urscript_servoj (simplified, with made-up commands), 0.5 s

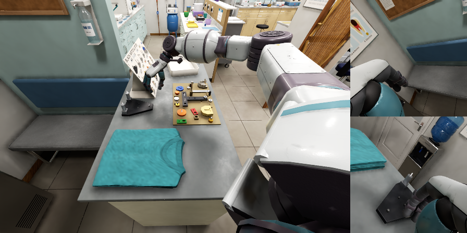R joints 110 68 -97 77 130 -63 -73, 737 -485 108, 4 5 -100, 36 93 6, 38, tips 21 29 153, 34 87 155, 9 88 155. L joints 107 39 -45 106 61 -111 49, 721 175 468, 1 0 -100, -100 0 -1, 119, tips 22 14 152, 30 -130 154, 6 -130 154. Torso joints 483. Base. Head -47 45. Camera 169 -59 569, 48 -51 -71, -73 -68 0
right: servoj([1.9163, 1.1871, -1.6910, 1.3383, 2.2663, -1.0991, -1.2724])
right: rq_move(174)
right: set_thumb([0.021, 0.029, 0.153])
right: set_index([0.034, 0.087, 0.155])
right: set_middle([0.009, 0.088, 0.155])
left: servoj([1.8678, 0.6740, -0.7877, 1.8467, 1.0664, -1.9299, 0.8502])
left: rq_move(0)
left: set_thumb([0.022, 0.014, 0.152])
left: set_index([0.030, -0.130, 0.154])
left: set_middle([0.006, -0.130, 0.154])
set_torso([0.483])
set_base([0.000, 0.000, 0.0000])
set_head([-0.8175, 0.7936])

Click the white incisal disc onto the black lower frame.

right: servoj([1.8441, 1.2371, -1.6687, 1.2328, 2.3118, -1.3712, -1.6726])
right: rq_move(173)
right: set_index([0.034, 0.088, 0.155])
left: servoj([1.8696, 0.6736, -0.7875, 1.8456, 1.0667, -1.9310, 0.8493])
set_torso([0.482])
set_base([0.000, 0.000, 0.0001])
